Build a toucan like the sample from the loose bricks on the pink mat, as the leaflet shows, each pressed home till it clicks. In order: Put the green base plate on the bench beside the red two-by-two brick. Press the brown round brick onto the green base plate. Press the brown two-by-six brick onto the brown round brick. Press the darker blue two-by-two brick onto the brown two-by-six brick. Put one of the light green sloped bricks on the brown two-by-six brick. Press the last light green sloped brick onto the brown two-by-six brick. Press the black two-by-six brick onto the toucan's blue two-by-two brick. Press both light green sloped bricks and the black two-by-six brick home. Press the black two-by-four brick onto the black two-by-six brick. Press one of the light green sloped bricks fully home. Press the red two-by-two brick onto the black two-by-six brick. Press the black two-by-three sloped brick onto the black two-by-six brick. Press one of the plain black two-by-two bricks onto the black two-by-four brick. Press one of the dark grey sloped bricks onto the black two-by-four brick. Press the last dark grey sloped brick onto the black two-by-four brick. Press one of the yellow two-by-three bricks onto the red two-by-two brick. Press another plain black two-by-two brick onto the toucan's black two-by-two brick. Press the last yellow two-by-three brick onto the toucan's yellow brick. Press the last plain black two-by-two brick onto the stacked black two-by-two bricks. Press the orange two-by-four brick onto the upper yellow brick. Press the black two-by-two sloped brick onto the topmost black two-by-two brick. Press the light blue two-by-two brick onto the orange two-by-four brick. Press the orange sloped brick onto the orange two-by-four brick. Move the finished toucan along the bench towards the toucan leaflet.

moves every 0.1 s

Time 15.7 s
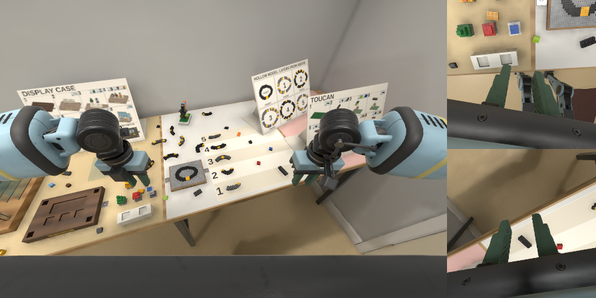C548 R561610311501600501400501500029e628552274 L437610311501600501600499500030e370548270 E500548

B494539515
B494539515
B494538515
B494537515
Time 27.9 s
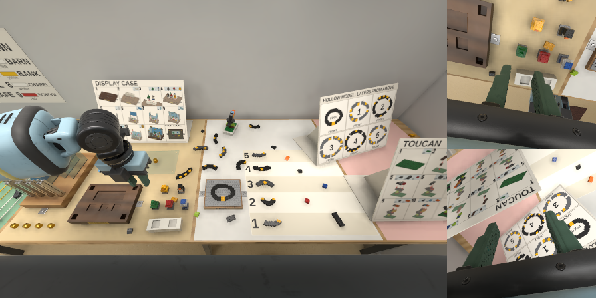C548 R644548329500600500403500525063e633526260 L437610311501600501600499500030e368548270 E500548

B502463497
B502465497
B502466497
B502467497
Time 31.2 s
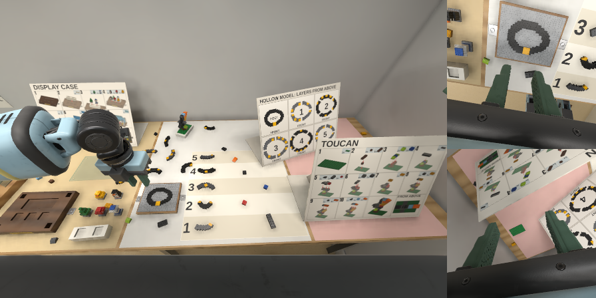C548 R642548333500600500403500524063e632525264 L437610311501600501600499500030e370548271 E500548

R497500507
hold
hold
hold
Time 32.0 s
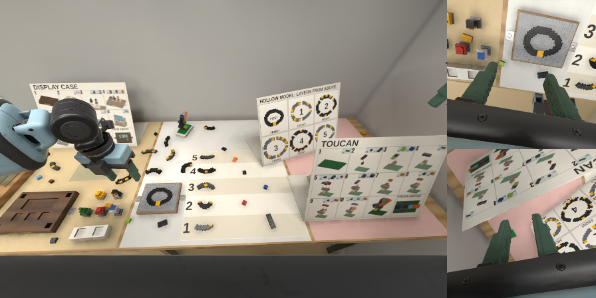C548 R630555330500600500401500517029e635529260 L424603313501600501600499497064e366546264 E500548

R459528480500494500500 L454475508500503500500
R458528479499493501500 L454476508500503500500
R458528479499493501500 L454476507499503501500
R459528480500494501500 L453475507499502501500
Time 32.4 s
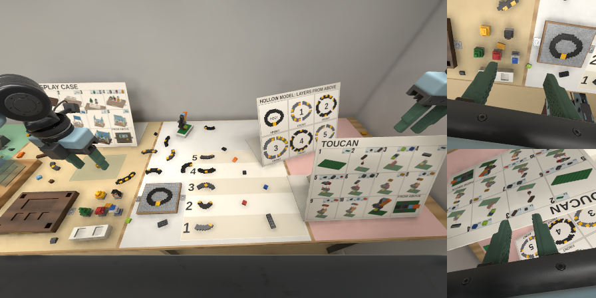C548 R612567321501600500400501507029e639535254 L404593316500600500600500493064e360544253 E500548

R459528479499494501500e503504494 L454475508500502500500
R458528479499493501500 L454476508500503500500
R458527480500493501500 L454476507500503501500
R459528480500494500500 L454476507500502501500
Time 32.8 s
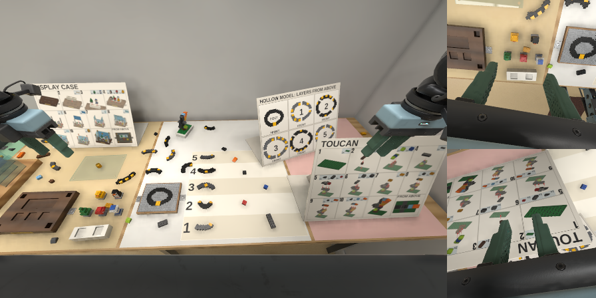C548 R594579312500600501400500498029e640537252 L384582319501600500599499489064e358542248 E500548

R459527479500494500500 L454475508500502501500e500492499
R458528479499493501500 L454475508500503501500e501491502
R459528480499493501500 L454476508500503501500e502492505
R459528480499494501500 L456478507500503501500
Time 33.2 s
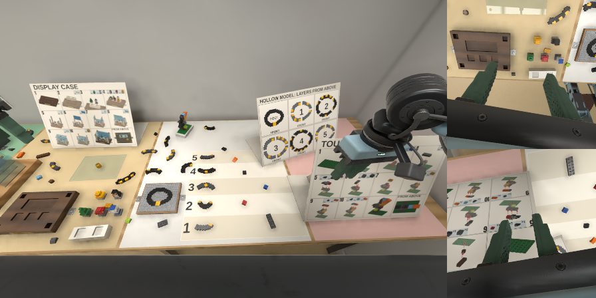C548 R579590305501600500401501489029e638539257 L366573322500600500599500485064e358539248 E500548

R459526480500494501500e488502522 L465481506
R459527480500493500500 L476487504500501501500
R459527480500493500500 L487493503
R461526480500494501500
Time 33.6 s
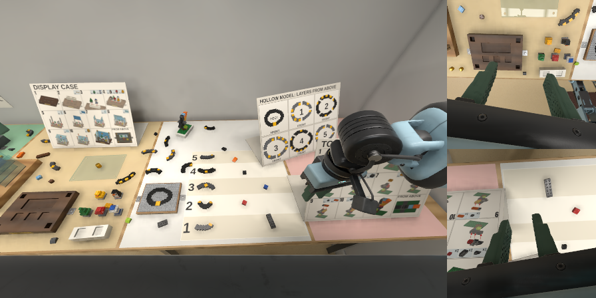C548 R559603295501600500402501478029e632541269 L355566324500600500599500483064e360537251 E500548

R469520484500495501500
R478514489500497501500 L500500500500500500500
R489507495500498500500
R497503498
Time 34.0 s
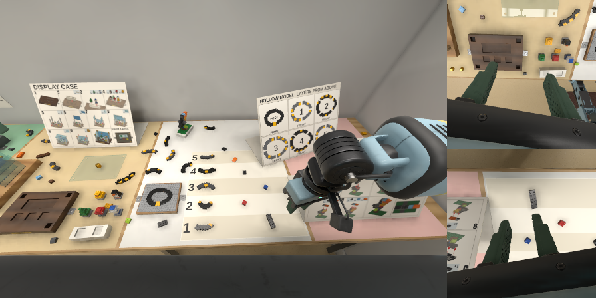C548 R551608291501600500404501474029e625545277 L355566324500600500599500483064e360537251 E500548

hold
hold
B500500499
B501497492
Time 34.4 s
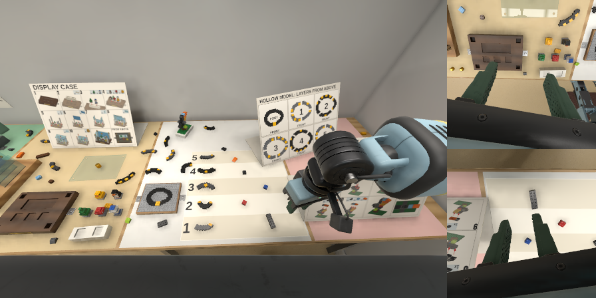C548 R551608291500600500404500474029e625545277 L355566324500600500599500483064e360537251 E500548

B501492478
R501500501 B502486462
B503480448
B504476438
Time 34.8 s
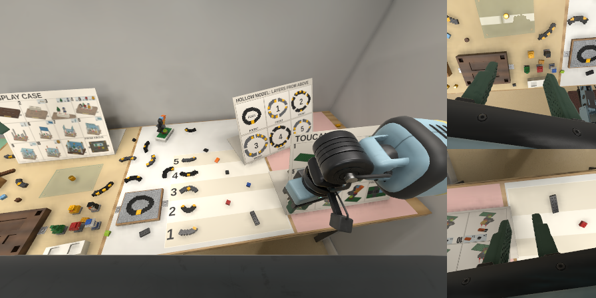C548 R551608291501600500403501474029e623545280 L355566324500600500598500483064e358537248 E500548

B504474431
B503473429
L500500499 B503474431
B503477437
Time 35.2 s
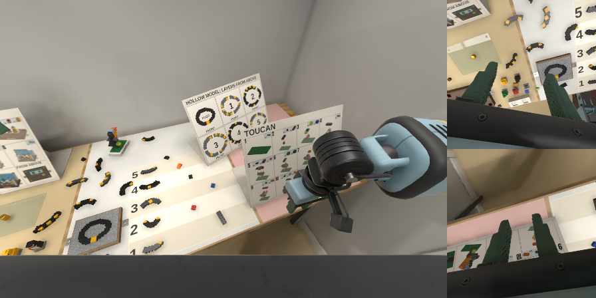C548 R551608291500600500404500474029e622545280 L355566324500600500599500483064e357537247 E500548

B503481447
B502485460
B502491475
B501496489
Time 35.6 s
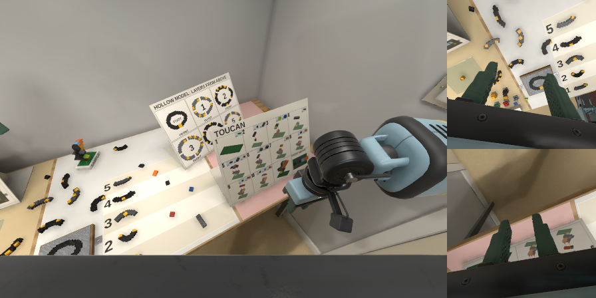C548 R550608291500600500404500474029e624545277 L355566324500600500599500483064e359537250 E500548

B503496489
B507492476
B511487459
B514481446
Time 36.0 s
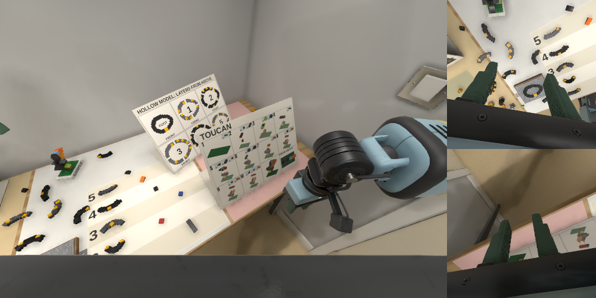C548 R551608291501600500403501474029e623545279 L355567324500600500598500483064e358537248 E500548

B516478437
B518476432
B517477432
B516479438
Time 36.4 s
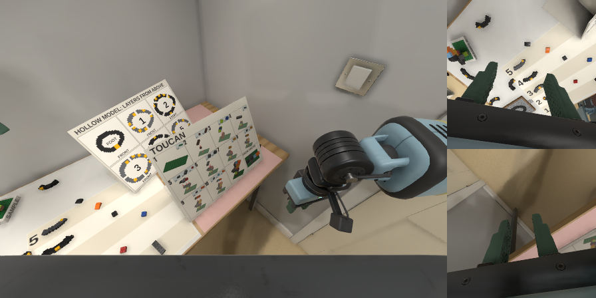C548 R551608291500600500404500474029e625545277 L355566324500600500599500483064e360537251 E500548

B513482448
B510487461
B506492477
B503497489
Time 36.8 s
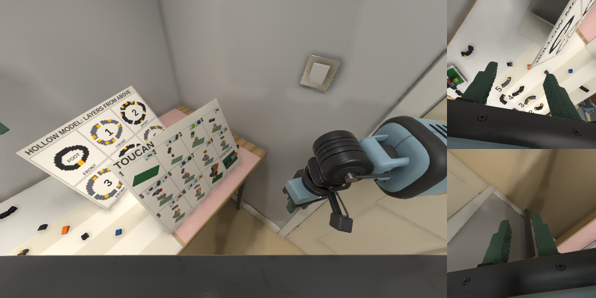C548 R550608291500600500404500474029e624545277 L355566324500600500599500483064e359537250 E500548

B507497486
B515493470
B524488453
B530485441
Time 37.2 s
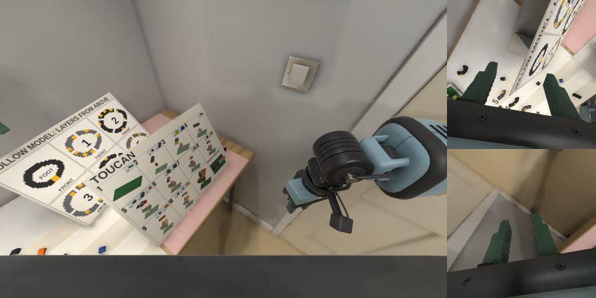C548 R551608291501600500403501474029e623545278 L355567324500600500598500483064e358537247 E500548

B532483437
B531484439
B526487448
B518490462
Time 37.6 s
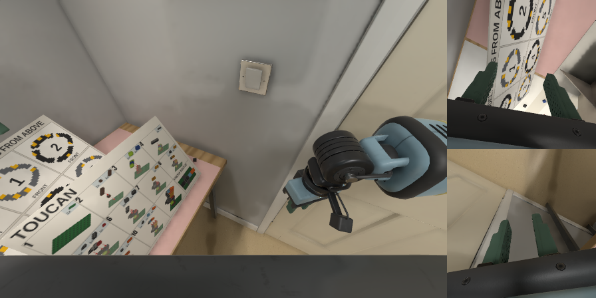C548 R551608291500600500404500474029e624545277 L355566324500600500599500483064e358537247 E500548

B510495480
B506498489
B513499481
B525498463
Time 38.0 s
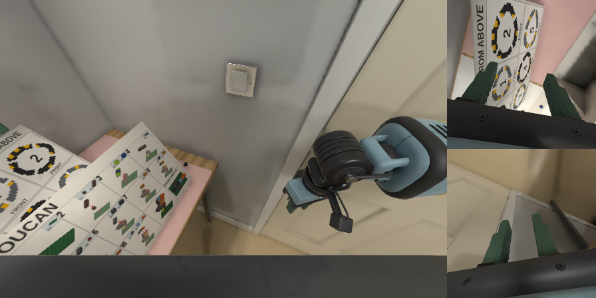C548 R551608292500600501404501474029e625545280 L355566324500600501599500483064e360537250 E500548

B537496447
B542495440
B540495443
B533496453
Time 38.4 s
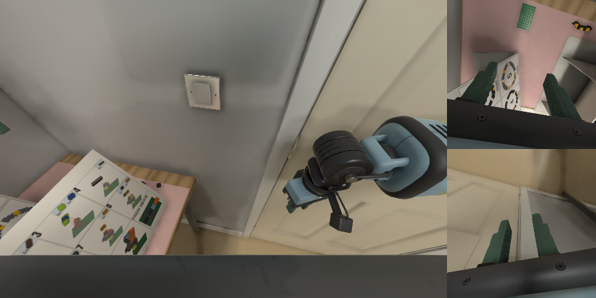C549 R551608291500600500404500474029e625544276 L355567324500600499598500483064e360536250 E500548

B521497469
B508499487
hold
hold
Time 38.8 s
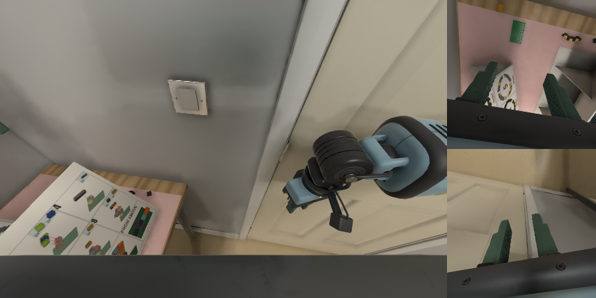C548 R551608291500600500404500474029e625545277 L355566324500600500599500483064e360537252 E500548

hold
hold
hold
hold
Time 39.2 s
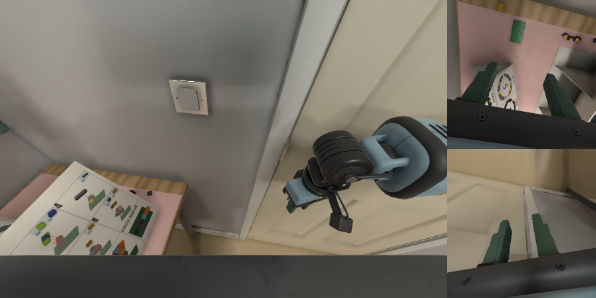C548 R551608291500600500404500474029e625545277 L355566324500600500599500483064e360537251 E500548

hold
hold
Le500497500
Le500493499
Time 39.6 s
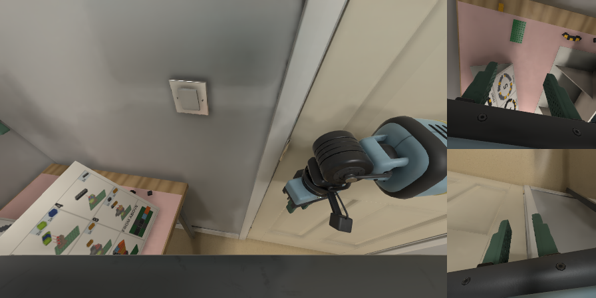C548 R551608291500600500404500474029e625545277 L355567324500600500599500483064e360537251 E500548

Le499489497
hold
Le499491498
hold
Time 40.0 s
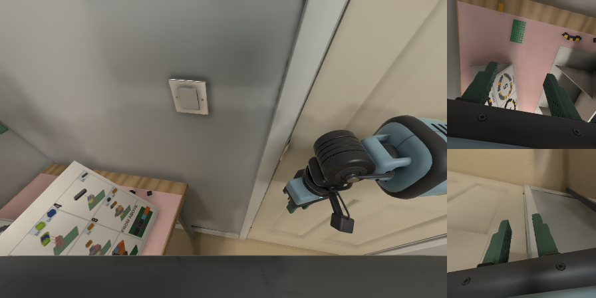C548 R551608291500600500404500474029e625545277 L355566324500600500599500483064e360532250 E500548

Re499499500 Le501490497
L500503500e502491498
Le502489497
L501500500e502488498
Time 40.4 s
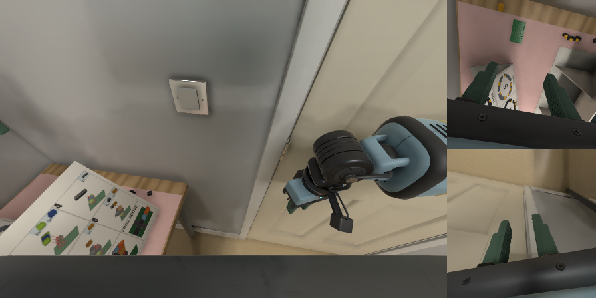C548 R551608291500600500404500474029e625544277 L355567324500600500599500483064e360528249 E500548

Le502489498
Le502490498
Le502491499
hold
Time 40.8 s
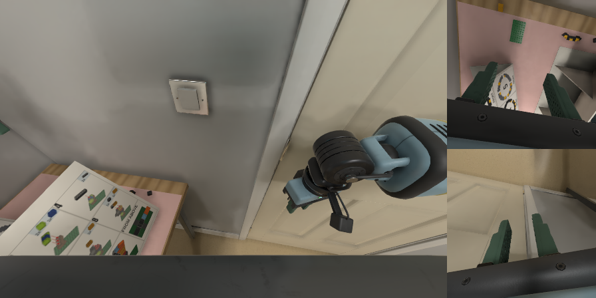C548 R551608291500600500404500474029e625544277 L355566324500600500599500483064e361524248 E500548

hold
hold
L493512500
L488526500e495517500
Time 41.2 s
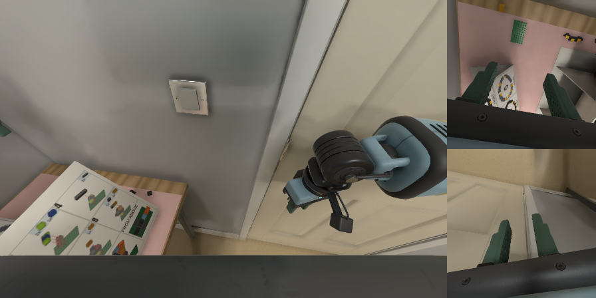C548 R551608291500600500404500474029e625544277 L353570324500600500599500483064e361524248 E500548

L490540500e493525499
L495547500e493523498
L498551500
L500550500
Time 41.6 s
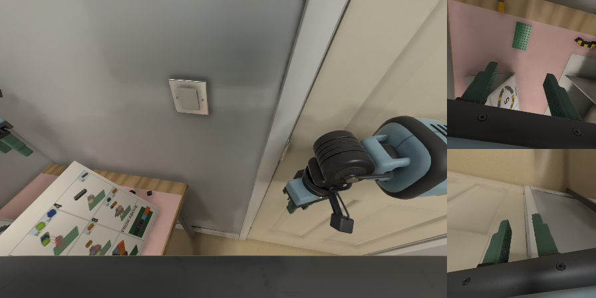C548 R551608291500600500404500474029e625544277 L351590324500600500599500483064e359533247 E500548

L500551500
L500552500
L500551500
L500550500
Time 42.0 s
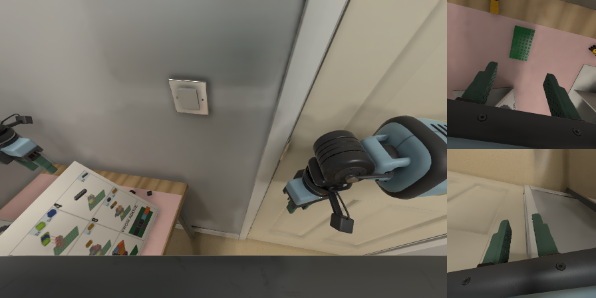C548 R551608291500600500404500474029e625544277 L351612324500600500599500483064e359539249 E500548

L500550500
L500548500
L499539500e503516507
L500527500e503511505
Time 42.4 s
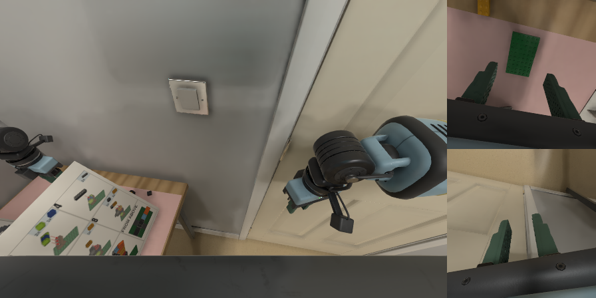C548 R551608291500600500404500474029e625544277 L351631324500600500599500483064e360545253 E500548

L500514500e502504503
Le501500500
hold
hold
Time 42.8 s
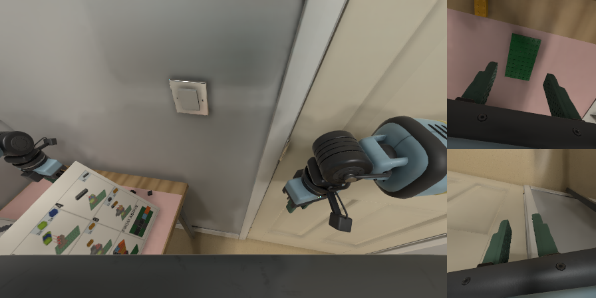C548 R551608291500600500404500474029e625545277 L351634325500600500599500483064e361547255 E500548

L500512499500499500500
L500522500
L500523500
L500518501
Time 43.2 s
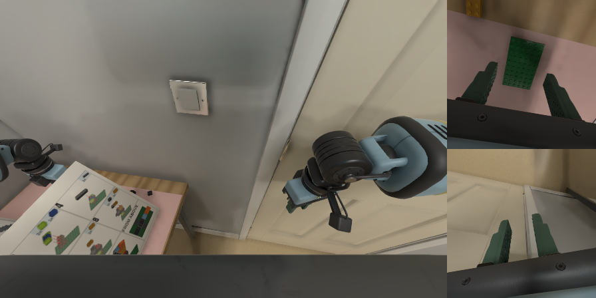C548 R551608291500600500404500474029e625545277 L351642324500600500599500484064e362550257 E500548

L500514500
L500511500
L500509500
L500509500
